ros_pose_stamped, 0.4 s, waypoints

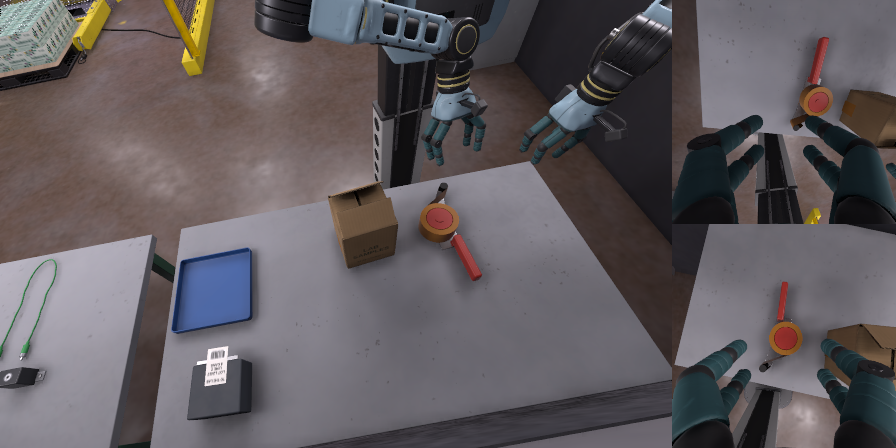R 377 -94 296, 37 4 -93, 11 -99 0, 76, tips 18 -46 131, 19 46 131, -19 46 131, -19 -46 131. L 446 74 299, -7 -19 -98, 11 -98 18, 43, tips 19 30 131, 19 -30 131, -19 -30 131, -19 30 131. Base. Camera 803 -428 817, -53 5 -85, 26 96 -11
right_pose: {position: {x: 0.3773, y: -0.0944, z: 0.2964}, orientation: {x: -0.980, y: -0.055, z: -0.190, w: 0.009}}
right_gripper: {position: 0.0763}
right_thumb: {thumb_x: 0.0183, thumb_y: -0.0463, thumb_z: 0.1314}
right_index: {index_x: 0.0186, index_y: 0.0462, index_z: 0.1309}
right_middle: {middle_x: -0.0186, middle_y: 0.0458, middle_z: 0.1310}
right_ring: {ring_x: -0.0186, ring_y: -0.0460, ring_z: 0.1312}
left_pose: {position: {x: 0.4457, y: 0.0737, z: 0.2985}, orientation: {x: 0.994, y: 0.053, z: -0.039, w: 0.091}}
left_gripper: {position: 0.0431}
left_thumb: {thumb_x: 0.0186, thumb_y: 0.0295, thumb_z: 0.1307}
left_index: {index_x: 0.0186, index_y: -0.0297, index_z: 0.1308}
left_middle: {middle_x: -0.0186, middle_y: -0.0305, middle_z: 0.1312}
left_ring: {ring_x: -0.0186, ring_y: 0.0301, ring_z: 0.1310}
base: {forward: 0.0000, left: 0.0000, turn_left: 0.000}

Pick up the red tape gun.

right_pose: {position: {x: 0.3872, y: -0.0935, z: 0.2837}, orientation: {x: -0.982, y: 0.067, z: -0.174, w: 0.025}}
right_gripper: {position: 0.0640}
right_thumb: {thumb_x: 0.0183, thumb_y: -0.0397, thumb_z: 0.1314}
right_index: {index_x: 0.0186, index_y: 0.0384, index_z: 0.1310}
right_middle: {middle_x: -0.0186, middle_y: 0.0381, middle_z: 0.1310}
right_ring: {ring_x: -0.0186, ring_y: -0.0383, ring_z: 0.1312}
left_pose: {position: {x: 0.4455, y: 0.0732, z: 0.2986}, orientation: {x: 0.994, y: 0.053, z: -0.039, w: 0.091}}
left_gripper: {position: 0.0433}
left_thumb: {thumb_x: 0.0186, thumb_y: 0.0292, thumb_z: 0.1313}
left_index: {index_x: 0.0186, index_y: -0.0298, index_z: 0.1307}
left_middle: {middle_x: -0.0186, middle_y: -0.0301, middle_z: 0.1312}
left_ring: {ring_x: -0.0186, ring_y: 0.0297, ring_z: 0.1314}
base: {forward: 0.0000, left: -0.0001, turn_left: 0.000}
